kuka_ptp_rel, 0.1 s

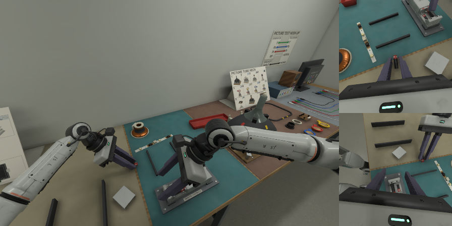R joints 70 47 -77 119 -93 61 -18, 396 -34 96, 5 57 -82, 100 -8 0, 70. L joints 49 23 -39 71 -105 85 -61, 555 87 19, 1 -57 -82, -100 -3 0, 26. Torso joints 299. Base. Camera 158 -16 529, 83 -15 -54, -17 -98 0

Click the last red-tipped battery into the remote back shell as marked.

L: GRIP(7.2)
